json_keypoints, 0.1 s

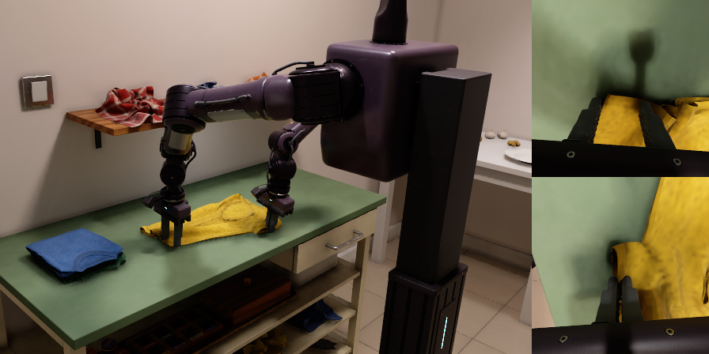R 454 -100 795, 17 0 -99, 99 0 17, 3. L 584 181 803, 8 0 -100, 100 0 8, 44. Base. Camera -550 1043 1492, 63 -70 -33, -73 -68 4
{"right": {"points": [433.7, -100.5, 912.8, 443.0, -100.0, 792.6, 465.7, -100.0, 796.6]}, "left": {"points": [574.8, 181.1, 922.2, 615.6, 180.6, 805.0, 552.3, 180.9, 800.2]}, "base": [0.0, 0.0, 0.000]}

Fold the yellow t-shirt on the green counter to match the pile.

{"right": {"points": [434.4, -101.3, 910.1, 443.9, -101.1, 790.0, 466.1, -101.1, 793.8]}, "left": {"points": [575.2, 180.9, 914.2, 616.0, 180.5, 796.9, 552.6, 180.8, 792.1]}, "base": [0.0, 0.1, 0.000]}
